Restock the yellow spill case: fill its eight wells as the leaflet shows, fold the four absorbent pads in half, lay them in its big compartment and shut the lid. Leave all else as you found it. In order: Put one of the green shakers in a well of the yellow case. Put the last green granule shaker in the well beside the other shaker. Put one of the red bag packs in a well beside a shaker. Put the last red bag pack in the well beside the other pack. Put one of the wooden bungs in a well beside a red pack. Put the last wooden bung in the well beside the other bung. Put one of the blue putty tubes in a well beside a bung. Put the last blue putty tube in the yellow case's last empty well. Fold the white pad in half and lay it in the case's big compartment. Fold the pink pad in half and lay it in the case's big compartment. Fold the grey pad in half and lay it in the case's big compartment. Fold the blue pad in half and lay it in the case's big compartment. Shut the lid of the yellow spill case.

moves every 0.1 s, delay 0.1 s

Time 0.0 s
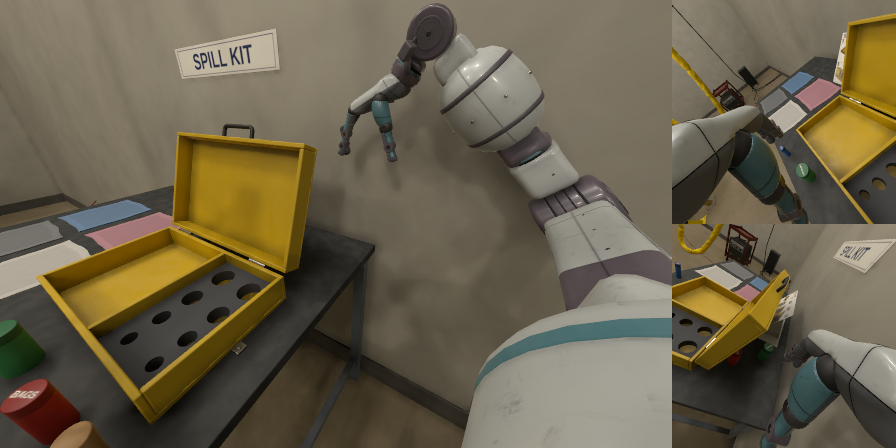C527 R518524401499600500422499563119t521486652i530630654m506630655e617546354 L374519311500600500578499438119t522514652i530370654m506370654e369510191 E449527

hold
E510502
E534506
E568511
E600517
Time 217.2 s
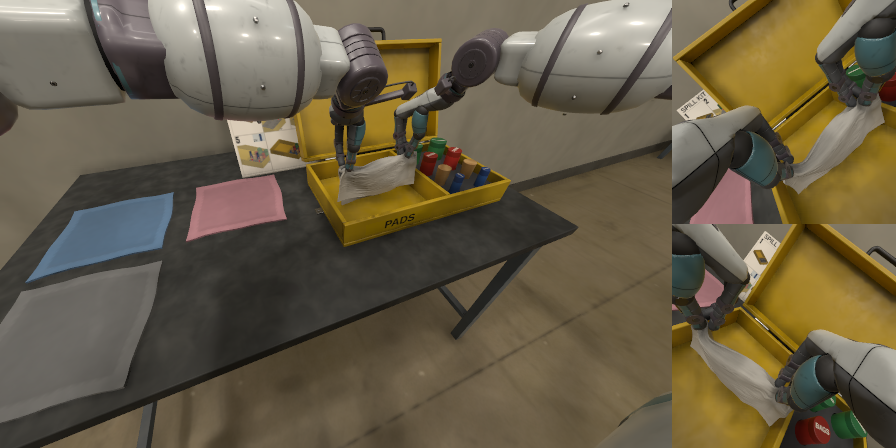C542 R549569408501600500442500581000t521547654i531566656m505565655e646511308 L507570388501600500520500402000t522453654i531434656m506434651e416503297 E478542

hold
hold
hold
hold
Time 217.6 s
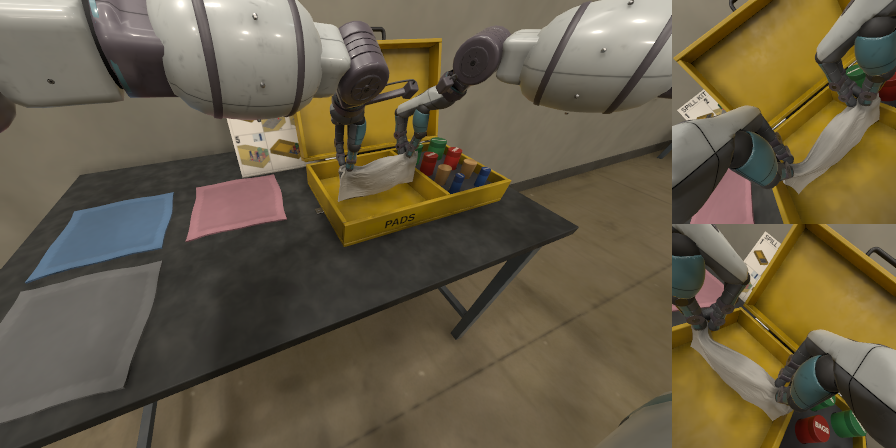C542 R549568407501600500442501581000t521547654i531566656m505565655e646511307 L507570387501600500520500402000t522453654i531434656m506434651e416503297 E478542

hold
hold
hold
hold
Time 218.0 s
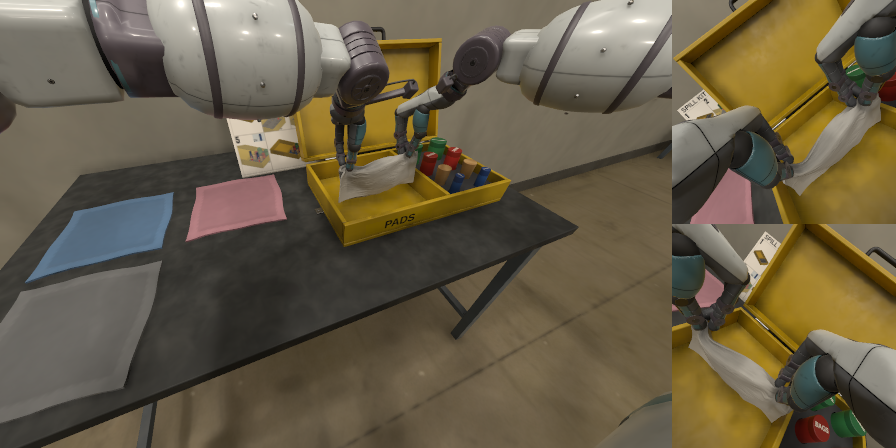C542 R549568408501600500442501581000t521547654i531566656m505565655e646511307 L507570387501600500520500402000t522453654i531434656m506434651e416503297 E478542

hold
R502500494 L502500495
R504501488 L504501488e498496498
R508502480 L507502480e498493497
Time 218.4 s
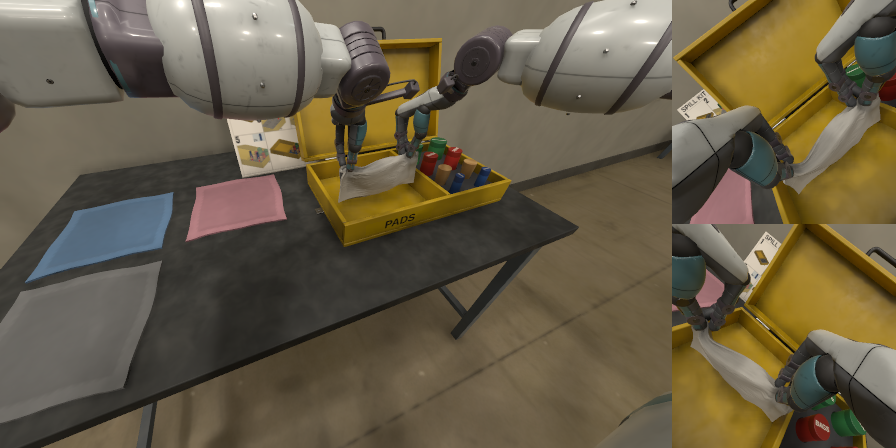C542 R549568406501600500442501581000t521547654i531566656m505565655e647511306 L508570386501600500520500402000t522453654i531434656m506434651e416503297 E478542

R510503475 L509502474e498493497
R511503472 L510503472e499495498
R510503472 L510503473e499495498
R508505475 L509505476
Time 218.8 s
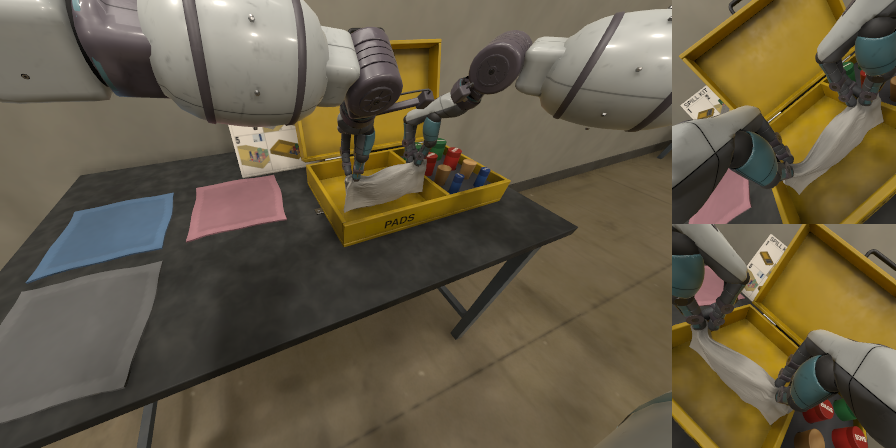C542 R553570396501600500442500581000t521547654i531566656m505565655e653517300 L511572376501600500520500402000t522453654i531434656m506434651e414501296 E478542

R506506481 L507506481
R502509493 L502509492
R498511504 L497511504
R494512513 L494513513
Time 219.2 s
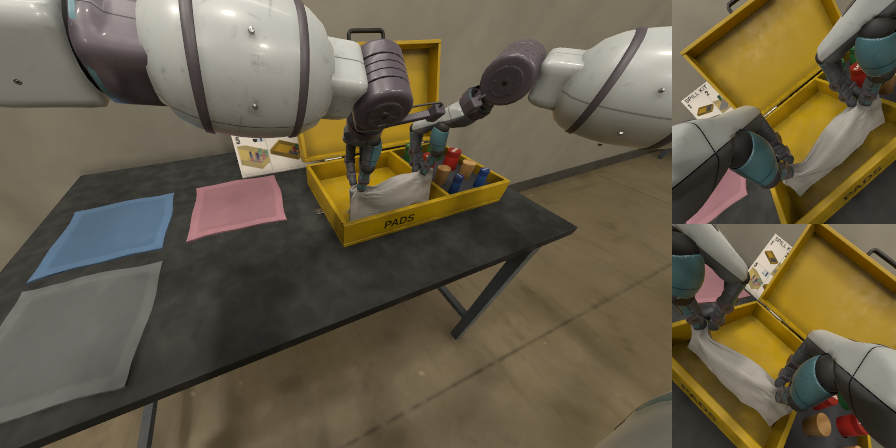C542 R555573390500600500442500581000t521547654i531566656m505565655e658523295 L514574370501600500520500402000t522453654i531434656m506434651e414501296 E478542

R493511517 L493512517
R493510518 L493510518e501505502
R493510517e490494513 L493509518
R493511517 L492510518
